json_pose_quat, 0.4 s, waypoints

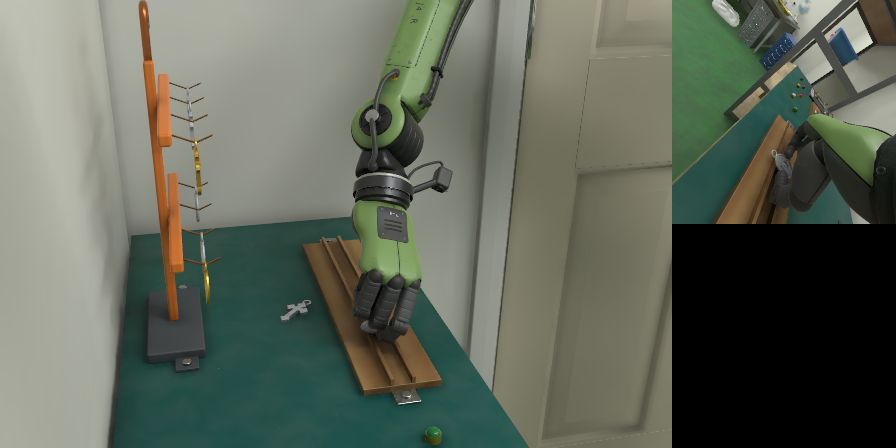R 340 -537 13, 19 -22 -96, 80 60 2, 11, tips 18 28 107, 18 64 108, 6 43 68, -10 40 60. Camera 980 -296 438, -84 -37 -40, -41 91 0
{"arm": {"position": [0.340, -0.537, 0.013], "rotation": [0.137, 0.446, 0.883, -0.058], "gripper": 0.011, "thumb": [0.018, 0.028, 0.107], "index": [0.018, 0.064, 0.108], "middle": [0.006, 0.043, 0.068], "ring": [-0.010, 0.040, 0.060]}}

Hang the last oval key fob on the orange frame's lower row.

{"arm": {"position": [0.340, -0.537, 0.036], "rotation": [0.090, 0.413, 0.906, 0.000], "gripper": 0.000, "thumb": [0.018, 0.032, 0.105], "index": [0.019, 0.059, 0.106], "middle": [0.006, 0.043, 0.064], "ring": [-0.010, 0.041, 0.058]}}
